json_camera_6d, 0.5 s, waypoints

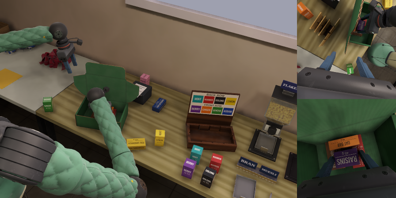R -250 75 1621, 3 42 91, 98 15 -11, 78. L -406 -168 1557, 17 79 59, -18 61 -77, 64. Base. Camera 1143, 5 -77 -63
{"right": {"position": [-0.250, 0.075, 1.621], "rotation": [0.184, -0.893, 0.412, 0.982, 0.153, -0.106], "gripper": 0.078}, "left": {"position": [-0.406, -0.168, 1.557], "rotation": [0.968, -0.027, -0.248, -0.179, 0.615, -0.768], "gripper": 0.064}, "base": [0.000, 0.000, 0.000]}

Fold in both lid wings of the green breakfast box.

{"right": {"position": [-0.250, 0.061, 1.598], "rotation": [0.185, -0.893, 0.411, 0.982, 0.154, -0.106], "gripper": 0.078}, "left": {"position": [-0.406, -0.168, 1.557], "rotation": [0.969, -0.026, -0.247, -0.179, 0.615, -0.768], "gripper": 0.064}, "base": [0.000, 0.000, 0.000]}
